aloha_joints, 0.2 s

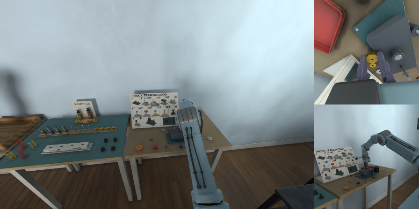R joints 0 58 -23 61 0 76 69, 716 -115 876, 0 0 -100, -92 38 0, 23. Torso joints 476. Camera 30 174 1488, 86 -10 -51, -11 -99 0
[-0.007, 1.013, -0.405, 1.061, 0.005, 1.334, 1.203, 0.31, 0.476]

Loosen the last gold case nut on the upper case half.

[0.041, 0.998, -0.276, 1.058, -0.107, 1.313, 0.769, 0.00, 0.476]
